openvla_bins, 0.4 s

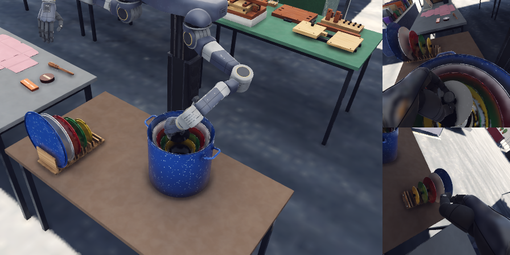R -659 -459 1786, -5 67 74, -3 74 -67, 19, tips 51 87 76, 21 120 117, 4 123 122, -13 124 115, -30 109 99. L -61 20 1652, 17 49 86, 92 23 -31, 10, tips 15 -29 124, 15 -64 125, 7 -45 63, -10 -43 56, -22 -42 51. Base. Camera 1345, 5 -77 -64

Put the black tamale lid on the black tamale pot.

128 128 128 128 128 128 51 128 128 128 128 128 128 128 128 128 128 128 128 128 128 128 134 174 160 129 128 127 0 128 128 128 128 128 128 128 128 128 128 128 128 128 128 128 128 128 128
